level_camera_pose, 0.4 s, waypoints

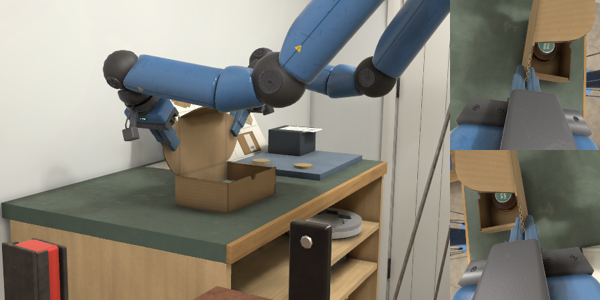R 19 226 1625, -37 73 -58, -84 1 55, 7. L -117 226 1411, 36 73 58, 85 -1 -53, 7. Base. Camera 371, 0 17 99, 100 -1 0
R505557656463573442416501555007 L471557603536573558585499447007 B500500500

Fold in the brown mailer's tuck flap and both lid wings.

R507557654444573462444501583000 L474557602511573567599499485000
